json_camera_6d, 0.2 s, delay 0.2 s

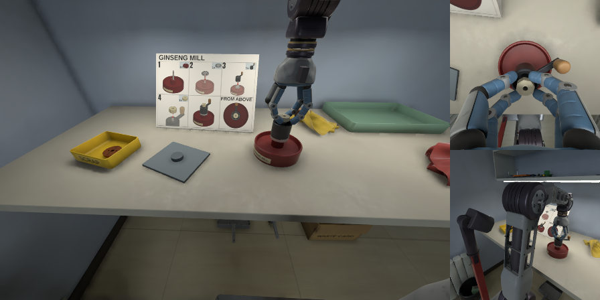R 172 -97 437, 0 81 59, 100 0 0, 18, tips 19 -20 146, 18 14 144, -18 21 146, -18 -15 144. Camera 317, 0 -80 -60
{"arm": {"position": [0.172, -0.097, 0.437], "rotation": [-0.002, -0.592, 0.806, 1.000, -0.004, -0.001], "gripper": 0.018, "thumb": [0.019, -0.020, 0.146], "index": [0.018, 0.014, 0.144], "middle": [-0.018, 0.021, 0.146], "ring": [-0.018, -0.015, 0.144]}}

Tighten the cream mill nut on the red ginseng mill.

{"arm": {"position": [0.172, -0.104, 0.432], "rotation": [0.004, -0.598, 0.801, 1.000, -0.001, -0.005], "gripper": 0.036, "thumb": [0.018, -0.026, 0.146], "index": [0.018, 0.027, 0.147], "middle": [-0.018, 0.026, 0.146], "ring": [-0.018, -0.026, 0.147]}}
